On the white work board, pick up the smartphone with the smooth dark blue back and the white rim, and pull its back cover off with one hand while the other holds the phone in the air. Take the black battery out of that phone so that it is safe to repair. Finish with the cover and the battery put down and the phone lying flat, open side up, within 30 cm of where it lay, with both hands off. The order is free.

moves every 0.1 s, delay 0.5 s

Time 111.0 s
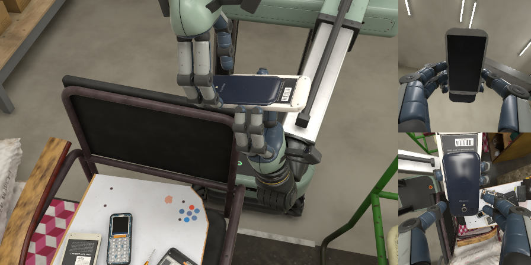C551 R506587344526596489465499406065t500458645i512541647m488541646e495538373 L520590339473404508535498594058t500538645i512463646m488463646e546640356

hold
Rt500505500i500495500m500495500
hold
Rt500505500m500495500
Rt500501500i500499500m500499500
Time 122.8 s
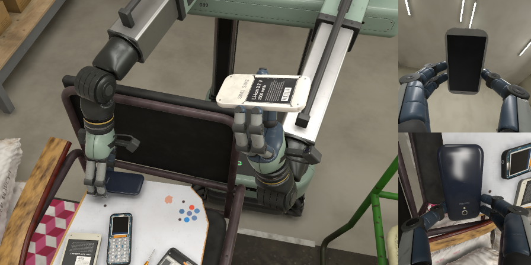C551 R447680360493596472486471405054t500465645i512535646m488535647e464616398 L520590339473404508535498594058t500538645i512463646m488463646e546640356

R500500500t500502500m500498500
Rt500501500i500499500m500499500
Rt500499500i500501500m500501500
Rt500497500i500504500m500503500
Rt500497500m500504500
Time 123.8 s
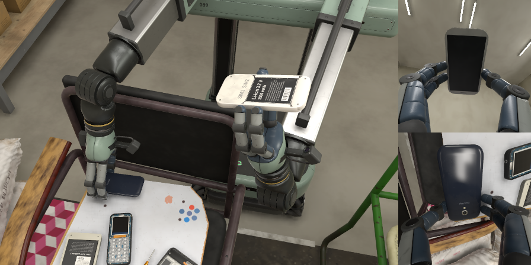C551 R446681360493596472486471405057t500463646i512537647m488537647e464617398 L520590339473404508535498594058t500538645i512463646m488463646e546640356

hold
Ri500504500
hold
hold
hold
hold
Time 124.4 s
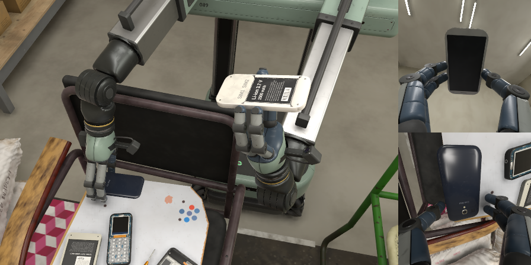C551 R446681360493596472486471405072t500455646i512544647m488544647e464617398 L520590339473404508535498594058t500538645i512463646m488463646e546640356

R501491501
R501482501499500500500
R502469502497498500500 L499502501499500497500
R503460502495494499500 L497507502498500493500
R505451501491490498500 L495511503496500490500
R506445501487486497500t500505500i500495500m500495500 L494513503495500488500
R507441500485483496500 L493513503495500487500
R508439500484482496500i500495500m500495500 L493513503495500487500
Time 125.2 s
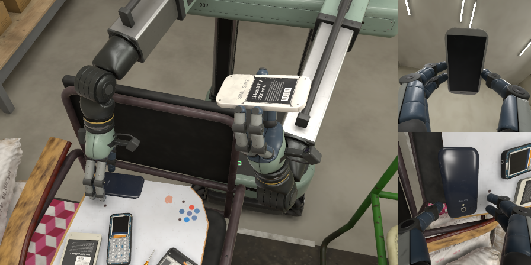C551 R447678360493596472486471405077t500452646i512547647m488547647e464615398 L520590339473404508535498594058t500538645i512463646m488463646e546640356

R509440499484482496500t500504500i500495500m500495500 L493513503495500487500
R510442500484482496500t500504500i500495500m500496500 L493514503495500487500
R513445500484482496500t500506500i500495500m500495500 L492514504495501487500
R516447500484482496500t500502500i500498500m500498500 L492514504495501487500
R521450500483482496500t500507499i500494500m500494500 L493514503495500487500
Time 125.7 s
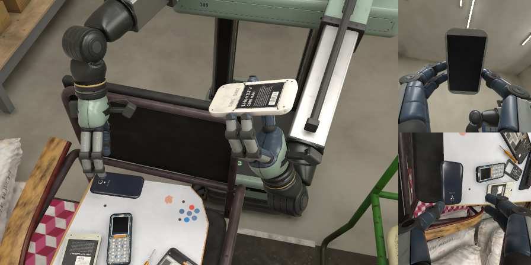C551 R449657360502590457501457410070t500456646i512543647m488543647e462601406 L517596341459410513535498594058t500538645i512463646m488463646e551641354

R524454500483482496500t500499500i500501500m500501500 L493513503495500487500
R528457499484482496500t500499500i500501500m500501500 L493513503495500487500
R531459499484482496500i500502500 L493513504495500487500
R535462499484482496500 L493513503495500487500
R537464500484481495500 L493513503495500487500
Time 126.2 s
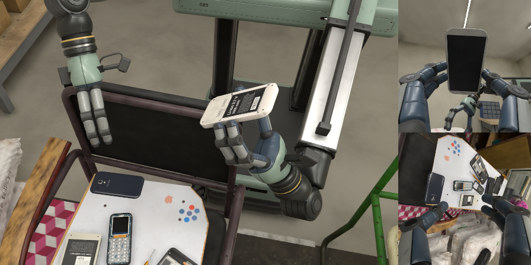C551 R455633360520578440520437425059t500461646i512538647m488538647e459588415 L513602342443420520535498593058t500538645i512463646m488463646e556642352

R539465499484481495500 L492513503495500487500
R539465499483482495500 L492513504495501487500
R540466499483482496500 L493512504495501488500
R541468499484482496500 L495510503496500490500
R544475496486484496500 L497507502
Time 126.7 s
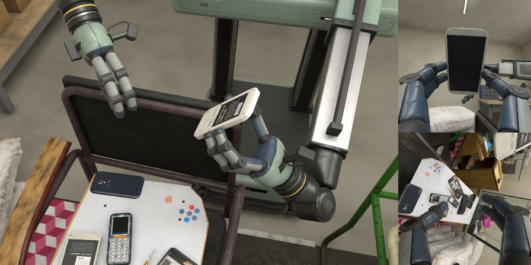C551 R468615359540561432533421449059t500461646i512538647m488538647e459581420 L510609344430434525535498594058t500538645i512463646m488463646e560640351

R546484493488486497500 L498503501499500497500
R542497491492491498500
R533505491 L500499500
R520507493
hold
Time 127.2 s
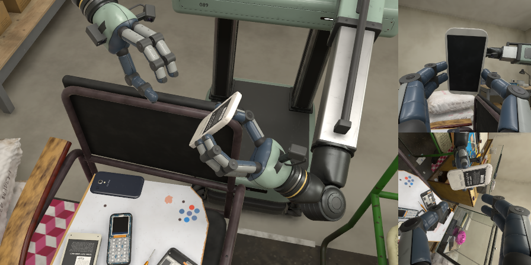C551 R485601358561542433538410478060t500461646i512538647m488538647e462579419 L507614345420448530535499594058t500538645i512463646m488463646e562638350

R503501499
hold
hold
hold
R506503498
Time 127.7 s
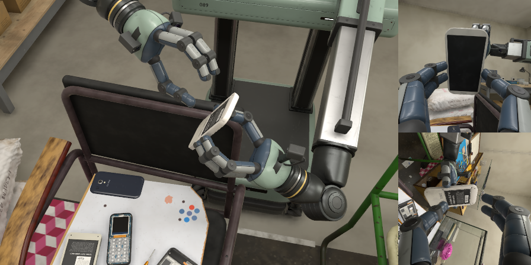C551 R499600355569535436538408490060t500461646i512538647m488538647e470581415 L506615345419449530535499594058t500538645i512463646m488463646e563637350

R512506496500500499500
R516508494
R515508494
R511506496
R508504497
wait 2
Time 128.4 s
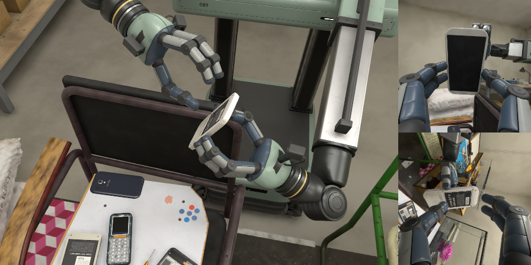C551 R501601354569535436537408490060t500461646i512538647m488538647e472582415 L506615345419449530535499594058t500538645i512463646m488463646e563637350

R502500500t500499500
hold
hold
hold
R502499499
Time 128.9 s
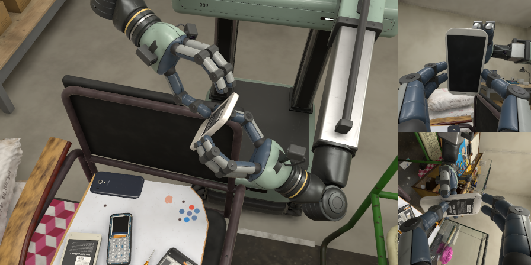C551 R505604353569534436537408490059t500461646i512538647m488538647e475585413 L506615345419449530535499594058t500538645i512463646m488463646e563637350

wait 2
R502499499499500499500t500499500
R502498499
Rt500499500
R502498499
R502498500
R502498500
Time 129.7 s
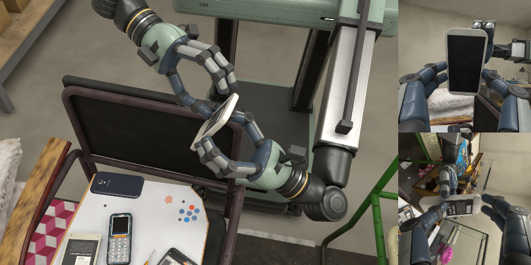C551 R506604352569535436537408490060t500461645i512538647m488538647e476585413 L506615345419450530535499593058t500538645i512463646m488463646e563637349

R502498500
R502498499500500500500
R502498499
R502498499t500501501
R502498499t500502501
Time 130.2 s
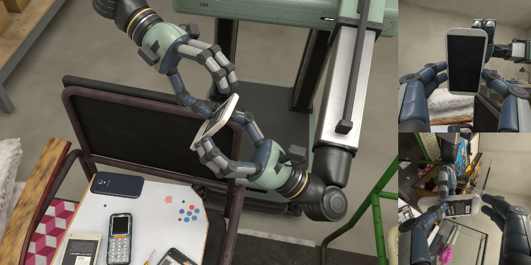C551 R506603352569534436537407491061t500460645i512538647m488538647e476585413 L506615345419450530535499593058t500538645i512463646m488463646e563637349

hold
Rt500503500
Rt500504500 L499499501
hold
hold
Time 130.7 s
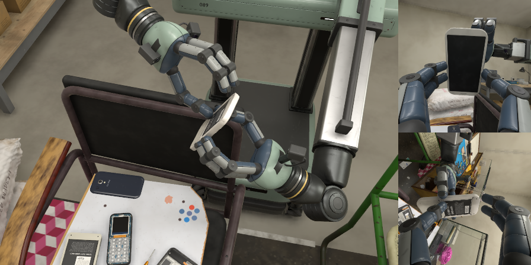C551 R506603352569534436537408490062t500459646i512538647m488538647e476584413 L507615345419449530535499593058t500538645i512463646m488463646e563637349

R502498500t500505499
hold
hold
R502498499t500505499
R502497499
Rt500506500
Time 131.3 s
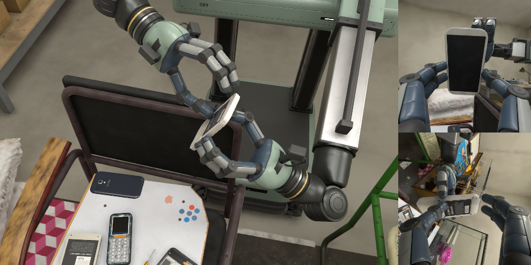C551 R506603352569534436537408490062t500459646i512538647m488538647e477584413 L507615345419449530535499593058t500538645i512463646m488463646e563637349

Rt500506500
Rt500507500
hold
Rt500508499
hold
Rt500508499
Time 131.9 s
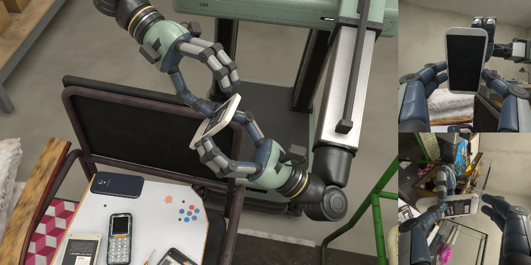C551 R507602352569534436537408490062t500459645i512538647m488538647e477584413 L507615345419449530536499593058t500538645i512463646m488463646e563637349

Rt500508499
R501498500
Rt500509499
R500497500
R500497500
R499497501
R499497501
R499496501t500509499
R499496501
Rt500509499
